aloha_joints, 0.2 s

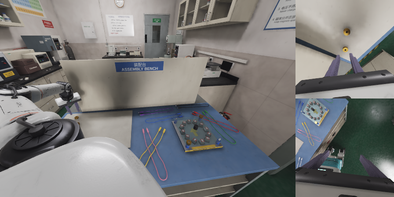R joints 150 32 -101 85 -39 115 -120, 335 -163 525, 0 0 -100, 0 -100 0, 128. L joints 87 116 -110 53 -89 56 -138, 16 892 82, -6 36 -93, -98 -18 -1, 40. Torso joints 403. Base. Head 54 32. Camera 123 72 574, 50 68 -53, 81 -59 0
[1.520, 2.025, -1.922, 0.926, -1.559, 0.970, -2.415, 0.31, 2.618, 0.551, -1.758, 1.476, -0.687, 2.005, -2.099, 1.00, 0.403, 0.000, 0.000, 0.000, 0.938, 0.558]

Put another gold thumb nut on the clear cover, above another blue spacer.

[1.558, 2.000, -2.008, 0.892, -1.540, 0.922, -2.411, 0.31, 2.619, 0.553, -1.759, 1.478, -0.687, 2.004, -2.099, 1.00, 0.403, 0.000, 0.000, 0.000, 0.937, 0.558]
